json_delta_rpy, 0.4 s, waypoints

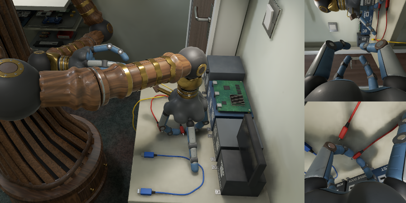R 755 -106 0, 0 0 -100, 89 46 0, 17, tips 0 -19 162, 145 0 159, 0 18 162, -145 0 159. L 511 -7 138, 96 27 -3, 16 -69 -71, 47, tips 0 33 178, 33 0 179, 0 -33 179, -33 0 179. Camera 834 -668 679, -23 69 -69, 95 31 0

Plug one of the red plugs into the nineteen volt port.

{"right": {"position": {"x": -0.2, "y": -0.1, "z": -1.9}, "rotation": {"roll": -0.1, "pitch": 0.0, "yaw": 0.0}, "grip": 0.02, "thumb": {"thumb_x": 0.0, "thumb_y": 7.0, "thumb_z": 1.0}, "index": {"index_x": 1.5, "index_y": 0.1, "index_z": -1.5}, "middle": {"middle_x": 0.0, "middle_y": -6.7, "middle_z": 0.9}, "ring": {"ring_x": -1.7, "ring_y": 0.0, "ring_z": -1.6}}, "left": {"position": {"x": 0.3, "y": -0.1, "z": -0.2}, "thumb": {"thumb_x": 0.0, "thumb_y": 0.1, "thumb_z": 0.0}, "index": {"index_x": 0.4, "index_y": 0.0, "index_z": 0.1}, "middle": {"middle_x": 0.0, "middle_y": -0.4, "middle_z": 0.1}, "ring": {"ring_x": -0.4, "ring_y": 0.0, "ring_z": 0.1}}}
